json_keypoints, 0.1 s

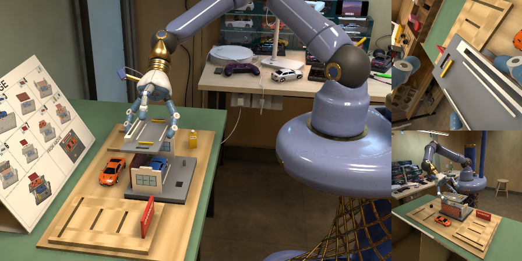R 569 18 166, 26 77 -58, -18 -55 -81, 101, tips 0 -58 147, 51 29 147, -51 29 147. Base. Camera 610 977 684, -14 -86 -49, -99 16 0
{"arm": {"points": [538.0, -74.7, 235.4, 580.1, 51.2, 214.7, 558.3, -15.6, 116.5], "thumb": [0.0, -58.0, 146.9], "index": [51.3, 28.6, 146.7], "middle": [-51.1, 28.6, 146.9]}, "base": [0.0, 0.0, 0.000]}

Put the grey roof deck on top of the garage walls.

{"arm": {"points": [534.7, -63.9, 221.6, 575.4, 58.1, 195.3, 556.2, -0.6, 108.6], "thumb": [0.0, -57.6, 146.7], "index": [45.4, 26.9, 147.2], "middle": [-45.8, 27.3, 147.2]}, "base": [-0.1, -0.1, 0.000]}
